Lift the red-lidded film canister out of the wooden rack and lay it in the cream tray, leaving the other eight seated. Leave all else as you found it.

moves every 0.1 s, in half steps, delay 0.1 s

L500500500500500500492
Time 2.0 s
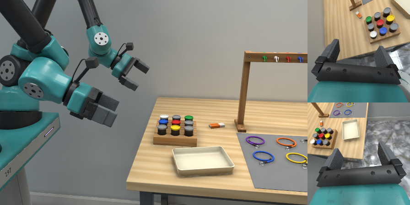C520 R476566416589546504507495400094 L489571515583555490460546421094

L507504495500502503500
L518508486499504507486
L531514474498506514500
L546522463496508520492
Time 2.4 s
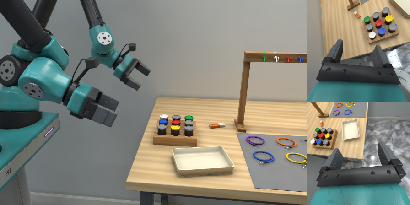C520 R476566416589546504507495400094 L492572513581558489457544421077

L555528456493512523500
L562532448489518525492
L563534444483520522500
L562536445480522520492
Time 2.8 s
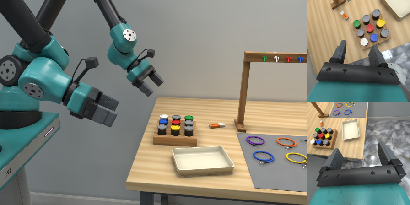C520 R476566416589546504507495400094 L505579502568570476442530424061

L550534453483520517500
L538524467485516511500
L530516473486512507500
L527516476486510504492
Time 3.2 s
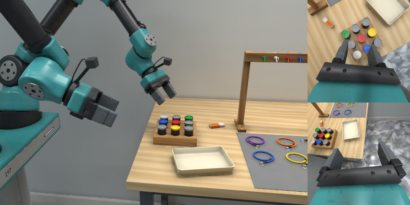C520 R476566416589546504507495400094 L515585493555573459430514430053

L528524471483512504500
L529528470482516505500
L524528473483514504500
L515522484487508502500
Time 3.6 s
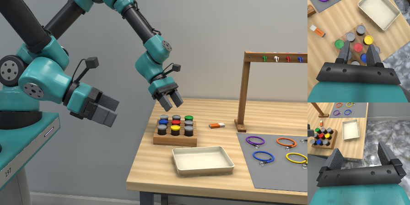C520 R476566416589546504507495400094 L521591486548569446423503436045

L507512493
L501504499497502500500
L500500500
hold
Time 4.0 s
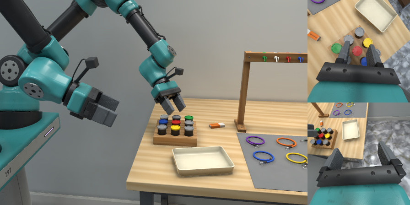C520 R476566416589546504507495400094 L522593485546566441421500438045

hold
L501508496
L504520490
L508528488501500501500
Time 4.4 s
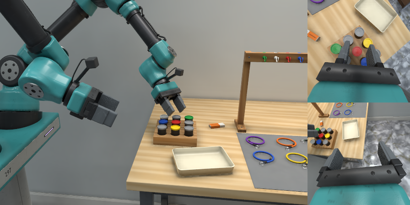C520 R476566416589546504507495400094 L522594484546566441421500438045

L506530490
L502528491
L503524497
L501520499
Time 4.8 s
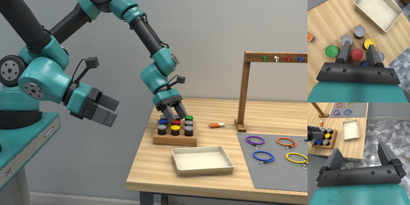C520 R476566416589546504507495400094 L523600482546567442421500438045

L500514500
L500508500
hold
hold
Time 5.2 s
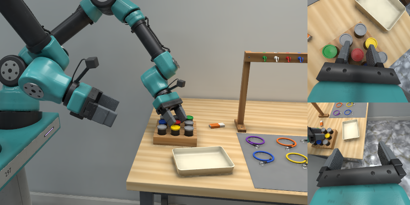C520 R476566416589546504507495400094 L523603482546567442421500438045

L500500500500500500477
hold
hold
hold
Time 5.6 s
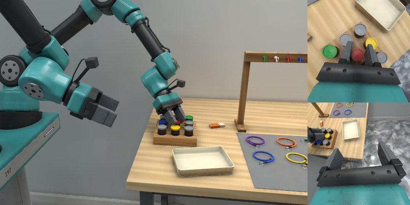C520 R476566416589546504507495400094 L523603482546567442421500438034

hold
hold
hold
hold
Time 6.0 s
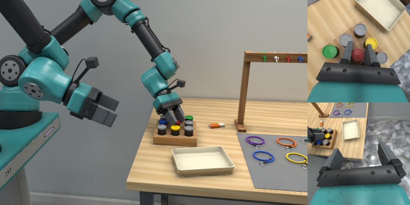C520 R476566416589546504507495400094 L523603482546567442421500438032

L500484500
L500468500
L499452499
L500444497
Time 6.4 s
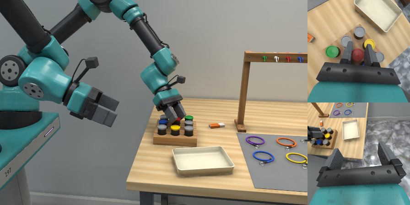C520 R476566416589546504507495400094 L523599482546567441421500438032

L504438490501502499500
L507442474501504499500
L517450448500506500500
L527462425500508500500
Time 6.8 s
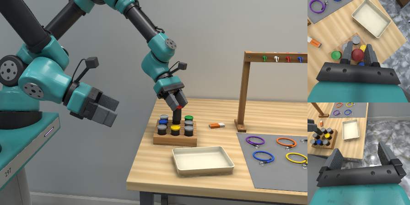C520 R476566416589546504507495400094 L525584476544567440420500441032

L530476409500508500500
L532492403500506500500
L534502399500506500500
L532512400499508499500
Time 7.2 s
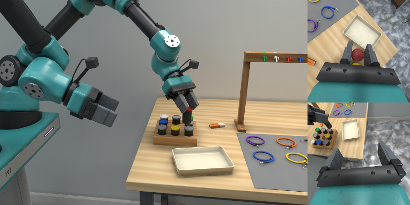C520 R476566416589546504507495400094 L531582458541567438416500445032

L532524403499508499500
L529536413500506500500
L521548431500506500500
L516554455499506499500
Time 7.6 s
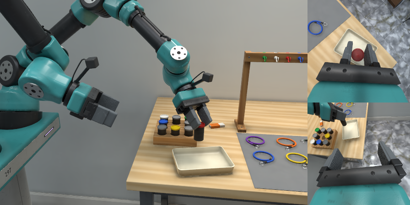C520 R476566416589546504507495400094 L538588437537567436413500450032

L508548475499504499500
L502534491
L500518500
L500506503500502500500
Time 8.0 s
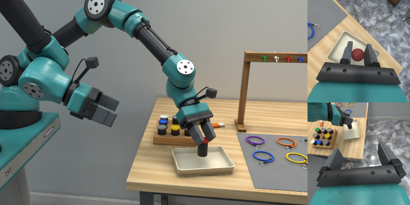C520 R476566416589546504507495400094 L540597433536567435412500452032

hold
L500500500
L500502500
L500512500
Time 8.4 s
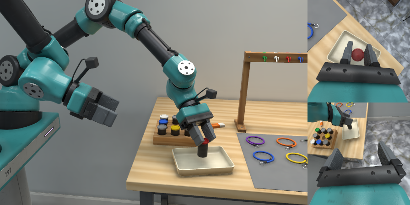C520 R476566416589546504507495400094 L540597433535567434412500453032

L500522500
L500528500
L500526500
L500522500
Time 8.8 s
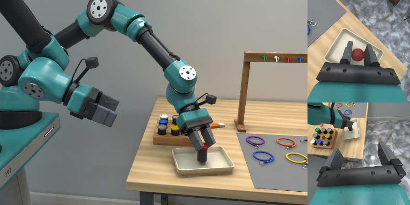C520 R476566416589546504507495400094 L540602433535567434412500453032

L500516500
hold
hold
L500502500500500500518
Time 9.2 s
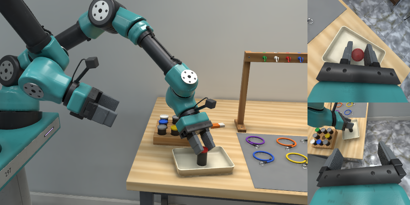C520 R476566416589546504507495400094 L540604433535567434412500453032

hold
hold
hold
L500496500500500500507
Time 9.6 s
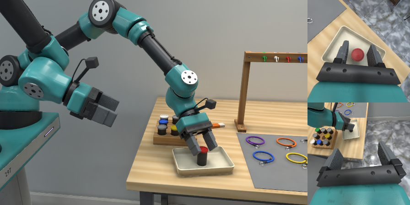C520 R476566416589546504507495400094 L540605433535567434412500453050

L499486501
L498474506500500500508
L494460513
L488446519500500500508
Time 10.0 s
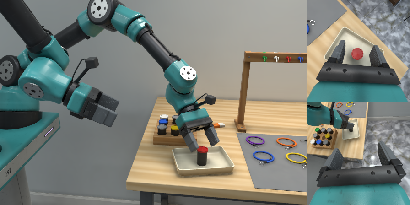C520 R476566416589546504507495400094 L539601434535567434412500453066

L485434529
L480432538500500500508
L480440538
L481452534500500500508
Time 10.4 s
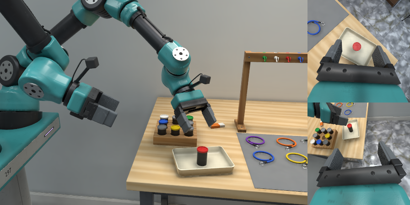C520 R476566416589546504507495400094 L535586441536566434412500452082

L486466528
L491478519
hold
L499498501
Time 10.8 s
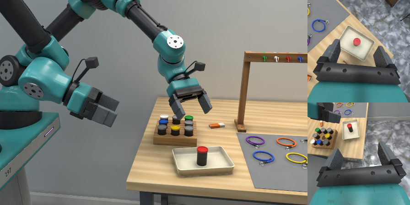C520 R476566416589546504507495400094 L533580446536566434412500452090

hold
hold
hold
hold
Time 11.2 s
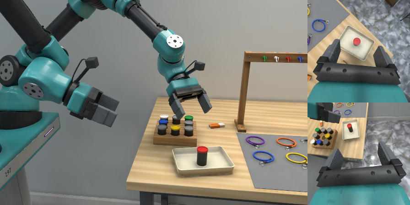C520 R476566416589546504507495400094 L532580446536566434412500453090

hold
hold
hold
hold
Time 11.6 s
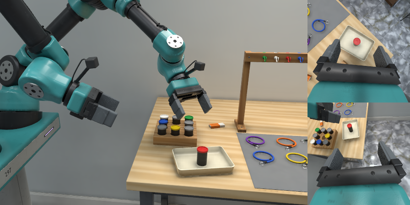C520 R476566416589546504507495400094 L532580446536566434412500453090

hold
hold
hold
hold
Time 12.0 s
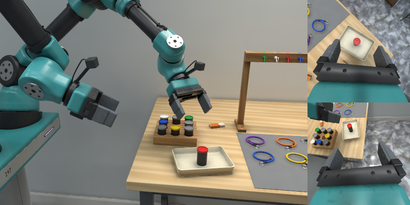C520 R476566416589546504507495400094 L532580446536566434412500453090

hold
hold
hold
hold
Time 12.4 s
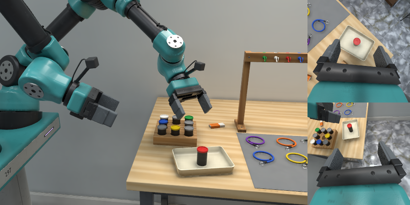C520 R476566416589546504507495400094 L532580446536566434412500453090

done
